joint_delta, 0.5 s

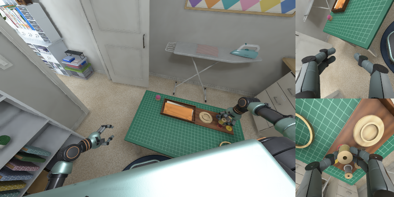R joints -22 69 74 77 -64 -25, 316 -646 885, 0 1 -100, 99 14 0, 25, tips 0 -22 145, 12 20 146, -12 19 146. L joints -29 25 121 58 -52 -13, 383 177 935, 50 -59 -64, -79 0 -62, 46, tips 0 32 146, 12 -31 147, -12 -31 147. Torso joints 828. Base. Head -12 53. Camera 124 -17 1587, 59 -12 -80, -21 -98 0

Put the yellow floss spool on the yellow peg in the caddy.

R561473300531499288486t500512496i500489496m500491497 L500500500500500500501t500501500i500499500m500500500 B500500500 E501500
